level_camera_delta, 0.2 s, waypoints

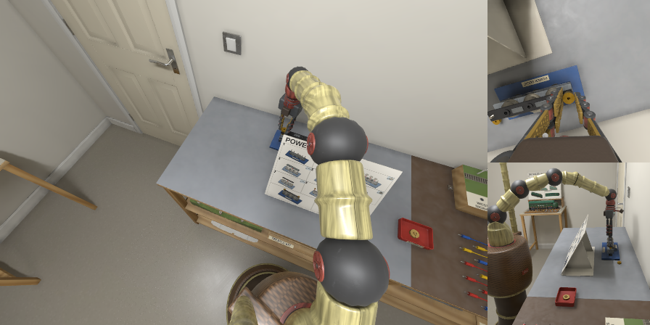R 195 771 623, 0 100 -1, -80 0 60, 25. Base. Camera 885, 0 87 49, 100 0 0

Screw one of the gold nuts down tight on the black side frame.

R500500500500558500490
